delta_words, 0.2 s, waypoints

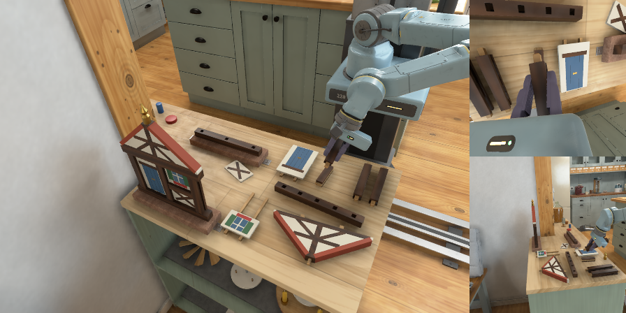R 203 617 677, -44 88 -19, -84 -34 42, 21. Base. Camera 716, -6 67 74, 100 9 0

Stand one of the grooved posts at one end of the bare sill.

R left 6 up 9 away 13 tipaway 9 ccw 1 tipleft 2 close 21
